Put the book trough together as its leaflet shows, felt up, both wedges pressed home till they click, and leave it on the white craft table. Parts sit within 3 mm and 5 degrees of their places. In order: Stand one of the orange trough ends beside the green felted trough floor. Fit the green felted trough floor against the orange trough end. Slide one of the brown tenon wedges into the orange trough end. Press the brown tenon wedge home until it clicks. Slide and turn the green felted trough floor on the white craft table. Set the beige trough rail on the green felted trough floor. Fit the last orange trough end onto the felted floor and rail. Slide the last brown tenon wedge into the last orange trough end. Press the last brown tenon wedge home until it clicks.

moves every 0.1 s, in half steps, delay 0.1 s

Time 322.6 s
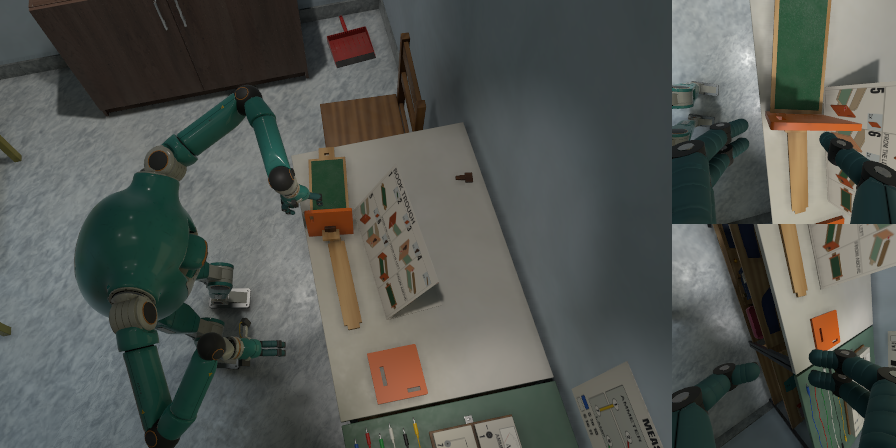C565 R437903333553584513585447496047t500468630i512532630m488531630e367895276 L458907452520597512597479508078t500548645i512453647m488453647e417849513

B496477506
B497481505
B498485504
B498490503
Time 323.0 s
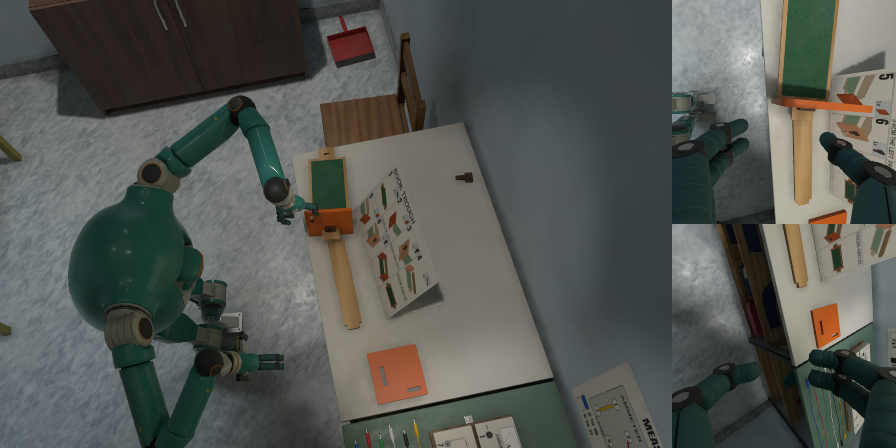C565 R437903325553584514585447498047t500468630i512532630m488531630e367895268 L455907445520597512597479509078t500548645i512453647m488453647e414849506

B499495501
hold
hold
hold
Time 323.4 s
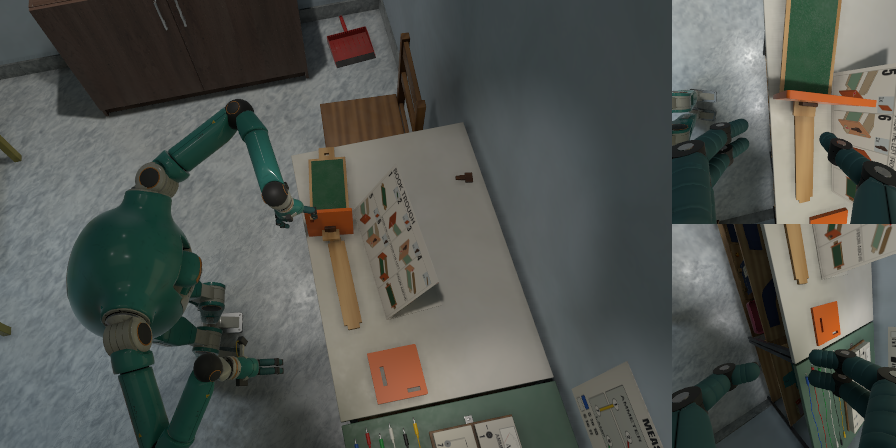C565 R437903324553584514585447498047t500468630i512532630m488531630e367895267 L455907443520597512597479510078t500548645i512453647m488453647e413849505

hold
hold
L498506486504504500500
L500512470508510500500
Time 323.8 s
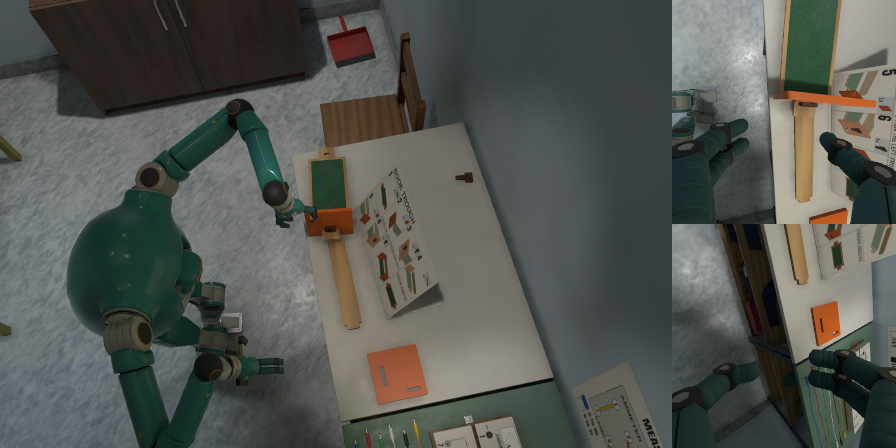C565 R437903324553584514585447498047t500468630i512532630m488531630e367895267 L455908442520597513597479508078t500548645i512453647m488453647e414849503

L507520448506512498500
L515528430500510496500
L527538422492506494500
L539544424484502490500
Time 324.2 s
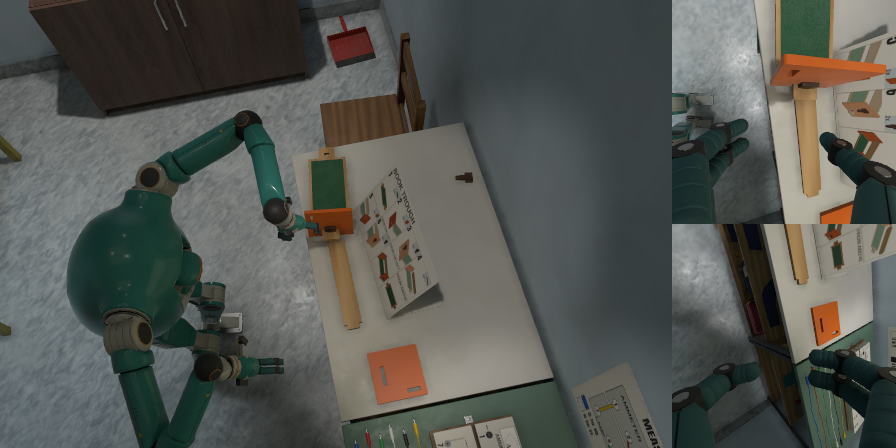C565 R437903323553584514585447498047t500468630i512532630m488531630e367895267 L458914428523596512597476501078t500548645i512453647m488453647e421853492

L547550429478498486500
L551556435474494482500
L553562439474492478500
L553564441474492478500e512548478
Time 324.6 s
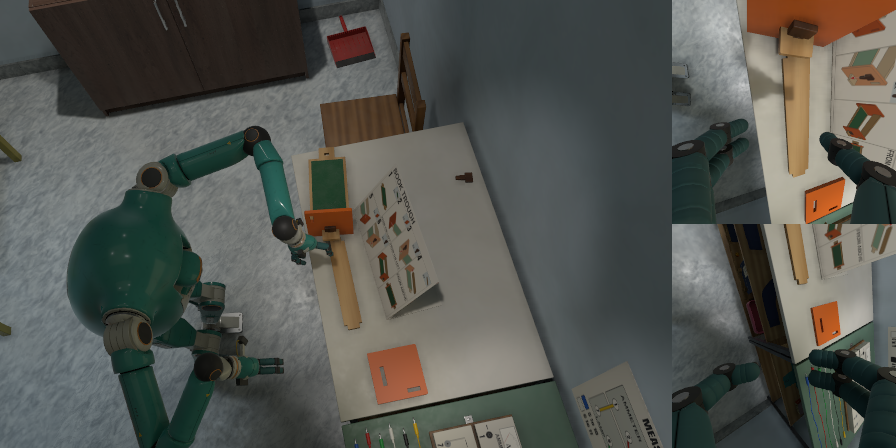C565 R437903324553584514585447498047t500468630i512532630m488531630e367895267 L470926413535594497593465510078t500548645i512453647m488453647e426863486

L551560449476492486500
L552556457482492498500
L552548469492494516500
L550538479498498532500
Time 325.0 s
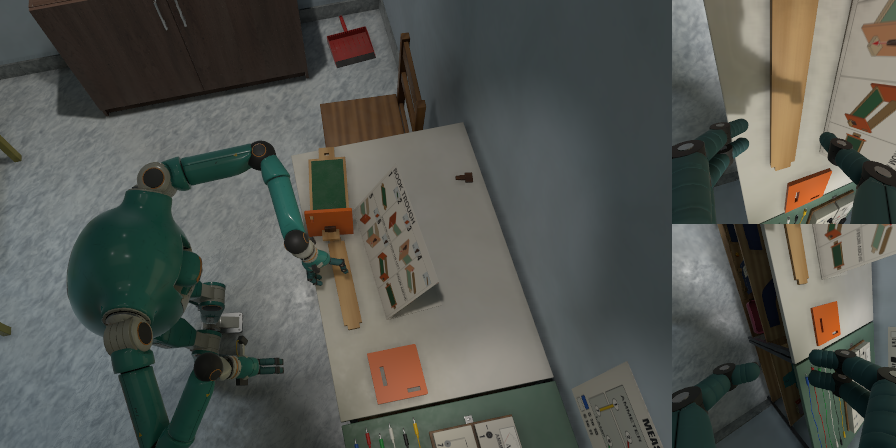C565 R437903324553584514585447498047t500468630i512532630m488531630e367895267 L481938404535593488593467519078t500548645i512453647m488453647e428872477

L542530488502500536500
L534524492504500534500
L528518494504500532500
L522514496504500524500
